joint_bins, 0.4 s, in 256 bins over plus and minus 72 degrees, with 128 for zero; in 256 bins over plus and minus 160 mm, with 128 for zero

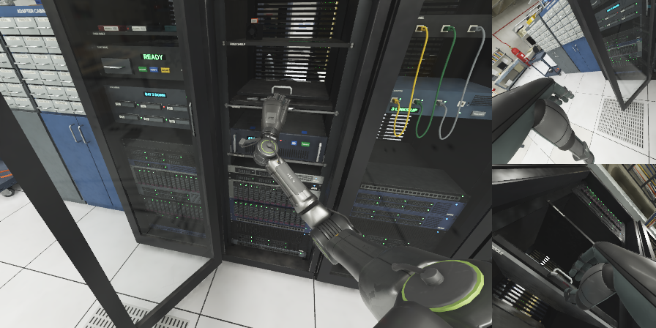R joints 35 34 88 -66 -50 68, 805 -606 1054, 63 -76 -16, 14 -9 99, 27, tips 18 33 148, 25 78 149, 5 78 149, -15 78 145, -33 81 130. L joints 22 135 124 119 -54 37, 444 406 1183, 0 0 -100, -100 0 0, 114, tips 18 13 147, 25 -124 148, 5 -124 149, -15 -125 145, -33 -123 122. Torso joints 580. Camera 130 -48 1331, 72 -45 -53, -53 -85 0

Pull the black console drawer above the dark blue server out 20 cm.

129 129 124 127 129 131 34 128 132 127 128 123 128 128 125 127 128 126 128 128 126 128 128 128 128 128 128 128 255 128 128 128 128 128 128 128 128 128 128 128 128 128 128 128 128
